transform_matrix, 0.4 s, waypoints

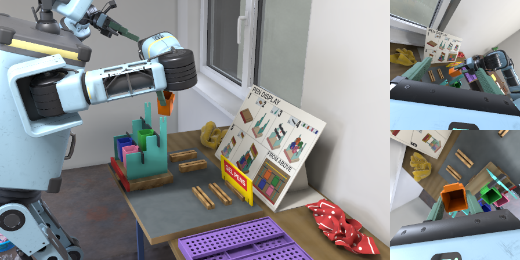R 445 17 314, 29 20 -94, -57 -75 -33, 48. L 391 250 505, 65 -69 -31, -57 -72 40, 110. Base. Camera -66 -1401 804, 38 85 -38, 92 -40 1
right matrix: 0.771 -0.567 0.290 0.445 -0.627 -0.754 0.195 0.017 0.108 -0.332 -0.937 0.314; gripper: 0.048
left matrix: 0.503 -0.570 0.650 0.391 0.083 -0.716 -0.693 0.250 0.860 0.403 -0.312 0.505; gripper: 0.110
base: 0.000 0.000 0.000

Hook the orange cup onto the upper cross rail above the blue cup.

right matrix: 0.966 -0.130 0.223 0.368 -0.148 -0.987 0.069 0.033 0.212 -0.099 -0.972 0.314; gripper: 0.042
left matrix: 0.502 -0.570 0.650 0.391 0.083 -0.717 -0.692 0.250 0.861 0.402 -0.313 0.505
